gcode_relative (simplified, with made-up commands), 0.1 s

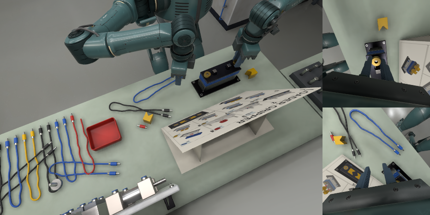R 385 -195 147, 1 0 -100, -83 56 0, 35. L 393 68 113, 0 0 -100, 93 -37 0, 24. Base. Camera 693 -380 667, -39 13 -91, 40 92 -4

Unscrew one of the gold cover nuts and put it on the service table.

T2 G91 G1 X-0.1 Y0.4 Z0.3 A0.0 B0.0 C2.6 S38.7
